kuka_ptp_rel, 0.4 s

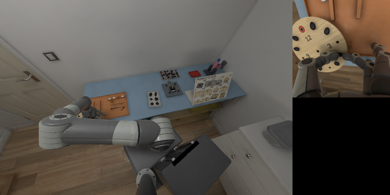R joints -64 69 -45 94 63 53 82, 570 340 55, 7 15 -99, -43 -89 -17, 9, tips 0 -19 159, 30 95 176, 0 13 160, -30 95 176. Torso joints 883. Base. Head -34 57. Camera -1 118 939, 46 -31 -83, -56 -83 0

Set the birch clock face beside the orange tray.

PTP_REL {A1 -0.45, A2 0.53, A3 0.46, A4 -0.12, A5 0.77, A6 -0.66, A7 0.40}
GRIP(0.0)
